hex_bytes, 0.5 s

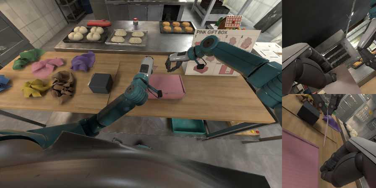R 174 403 446, -16 98 7, -90 -17 40, 0, tips 13 39 123, 21 48 125, 4 49 125. L 51 333 399, 24 63 74, -7 77 -64, 0, tips 15 -45 123, 20 -54 125, 6 -55 125. Base. Camera 541, 0 83 55, 100 0 0

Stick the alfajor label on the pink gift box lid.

800800800800800800FFF8008008008087F4800800800800800800800800800800FFF80D81080280080080080080080081938087E
